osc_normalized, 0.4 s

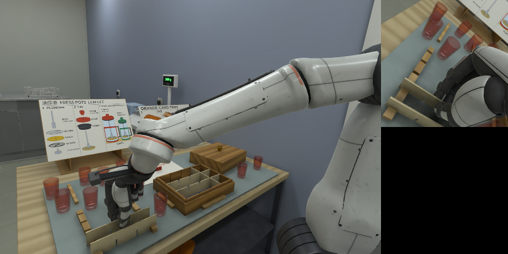R 461 217 899, 0 0 -100, 100 -3 0, 0, tips 21 57 176, 33 77 178, 9 77 178, -14 57 92, -30 56 83. Base. Camera 4 405 1278, 71 -66 -23, -67 -74 6

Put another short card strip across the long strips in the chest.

[0.005, -0.017, 0.301, 0.000, 0.000, 0.000, 1.00, 0.005, 0.028, -0.008, -0.001, -0.019, -0.007, 0.000, -0.012, -0.009, 0.001, 0.000, -0.027, 0.004, 0.006, -0.022, 0.000, 0.000, 0.000]
